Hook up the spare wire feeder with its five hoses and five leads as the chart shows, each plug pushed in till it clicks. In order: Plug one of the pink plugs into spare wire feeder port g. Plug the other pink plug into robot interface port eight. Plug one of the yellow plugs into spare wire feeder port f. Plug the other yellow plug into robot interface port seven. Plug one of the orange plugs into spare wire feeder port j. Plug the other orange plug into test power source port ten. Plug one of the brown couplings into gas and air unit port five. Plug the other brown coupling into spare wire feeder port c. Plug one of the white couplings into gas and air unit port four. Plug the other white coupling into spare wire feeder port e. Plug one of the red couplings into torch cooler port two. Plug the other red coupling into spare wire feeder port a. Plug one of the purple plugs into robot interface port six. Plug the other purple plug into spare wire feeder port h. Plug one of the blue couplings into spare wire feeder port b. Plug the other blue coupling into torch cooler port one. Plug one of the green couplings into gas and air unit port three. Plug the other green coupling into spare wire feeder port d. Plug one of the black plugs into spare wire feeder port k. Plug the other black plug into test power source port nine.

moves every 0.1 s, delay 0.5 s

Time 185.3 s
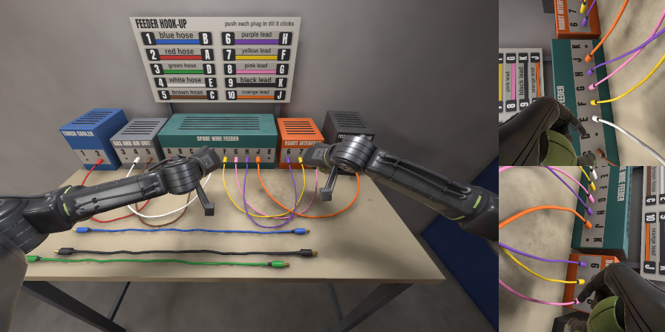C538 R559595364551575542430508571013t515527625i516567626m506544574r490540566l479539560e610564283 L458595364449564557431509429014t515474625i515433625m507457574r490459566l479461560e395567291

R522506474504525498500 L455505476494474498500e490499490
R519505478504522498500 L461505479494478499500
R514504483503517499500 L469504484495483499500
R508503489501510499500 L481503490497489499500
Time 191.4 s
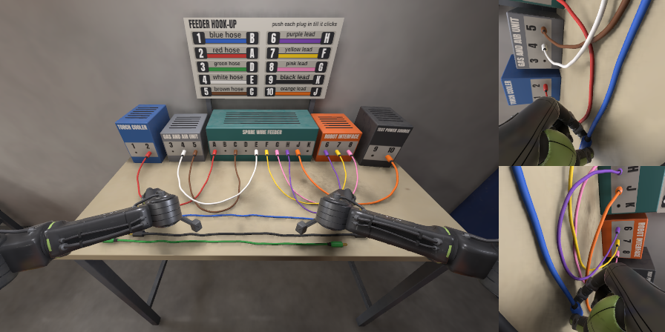C538 R580621341571570500500500600000t514535624i526557626m506544572r490540564l479539558e610579278 L418622342429571499500500400002t515465624i516440625m507457573r490459564l479461558e387576280

R496475499t504516495i502487496m500500497l500500498 L504475499
R498486499t500516495m500500497r500501497l500501498 L502486499t502486495i501511496m500500497r500499497l500499498
hold
Rt499514496i502485495m500501498r500501498l500501499
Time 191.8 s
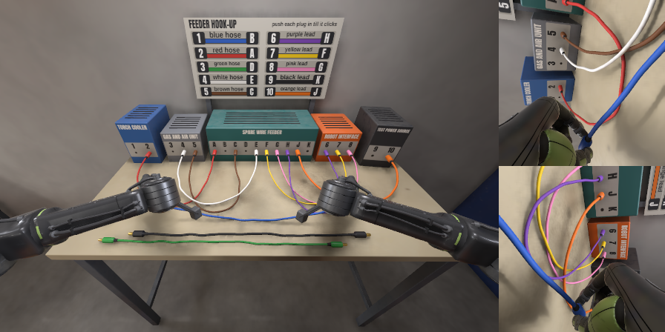C538 R577607341571571500499500600002t513534624i516558626m506544568r490540561l479540554e610574280 L420607342429571500500500400002t514465624i517439625m507457569r490460561l479461555e387571282

Lt502488496m500499498r499499499l500499499
hold
Rt500514495m500500499r499502499l500501499
L500499500
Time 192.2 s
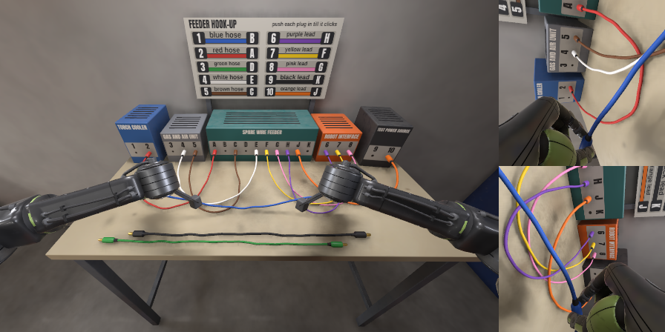C538 R576598341571570500500500600003t518534625i515560626m506544565r490541557l479540552e609570283 L422598342429571499500500400002t516465624i516439625m507456565r491459558l479460553e387567284

hold
hold
L500499499
hold
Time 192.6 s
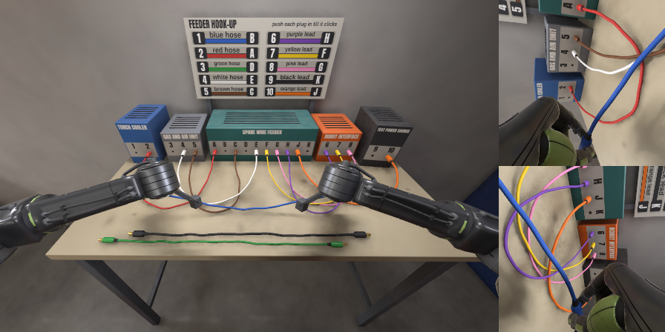C538 R576598341571570500500500600003t517534625i515559626m506545563r490542556l478541551e609570283 L422598342429571499500500400003t516465624i515439625m507455563r490458557l478459551e388567284

Lt500488496i502513496r500499499
hold
Rt499514496
hold
hold
